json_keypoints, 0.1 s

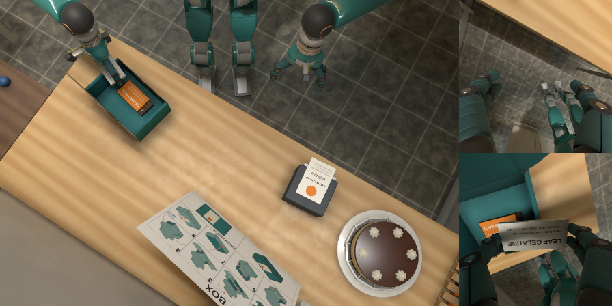R 374 -333 107, 2 -4 -100, -82 -57 1, 104, tips 0 -64 146, 12 57 147, -12 58 147. L 451 220 149, 17 -4 -98, -15 -99 1, 114, tips 0 66 145, 12 -65 147, -12 -65 146. Base. Camera 864 34 1105, -21 0 -98, 1 100 -1
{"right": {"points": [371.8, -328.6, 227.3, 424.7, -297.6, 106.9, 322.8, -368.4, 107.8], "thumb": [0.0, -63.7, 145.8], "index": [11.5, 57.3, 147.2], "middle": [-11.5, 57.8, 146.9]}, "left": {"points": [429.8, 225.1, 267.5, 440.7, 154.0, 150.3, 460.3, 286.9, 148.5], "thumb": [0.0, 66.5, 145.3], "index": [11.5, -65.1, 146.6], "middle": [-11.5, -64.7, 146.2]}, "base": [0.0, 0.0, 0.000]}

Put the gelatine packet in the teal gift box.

{"right": {"points": [410.4, -293.4, 225.3, 454.2, -261.3, 105.2, 372.7, -334.0, 105.7], "thumb": [0.0, -50.3, 147.8], "index": [11.5, 45.3, 148.1], "middle": [-11.5, 48.0, 147.8]}, "left": {"points": [429.6, 225.2, 267.4, 440.5, 153.8, 150.2, 460.2, 287.1, 148.4], "thumb": [0.0, 66.9, 145.6], "index": [11.5, -64.7, 146.6], "middle": [-11.5, -65.4, 146.3]}, "base": [0.0, 0.1, 0.000]}
